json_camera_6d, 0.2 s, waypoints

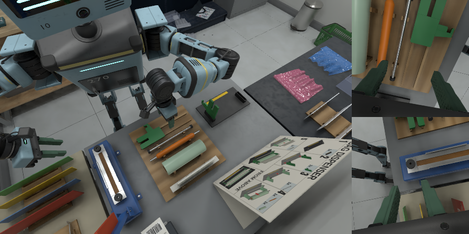R -397 106 565, 42 19 89, 54 73 -42, 36. L -41 5 679, 3 51 86, -56 -71 43, 72. Base. Camera 758, 0 -49 -87
{"right": {"position": [-0.397, 0.106, 0.565], "rotation": [0.726, -0.657, -0.202, 0.544, 0.728, -0.417], "gripper": 0.036}, "left": {"position": [-0.041, 0.005, 0.679], "rotation": [-0.828, 0.496, -0.262, -0.560, -0.706, 0.434], "gripper": 0.072}, "base": [0.000, 0.000, 0.000]}

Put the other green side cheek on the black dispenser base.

{"right": {"position": [-0.397, 0.106, 0.565], "rotation": [0.725, -0.658, -0.201, 0.544, 0.727, -0.418], "gripper": 0.036}, "left": {"position": [-0.077, 0.023, 0.680], "rotation": [-0.821, 0.559, -0.115, -0.549, -0.718, 0.429], "gripper": 0.072}, "base": [0.000, 0.000, 0.000]}
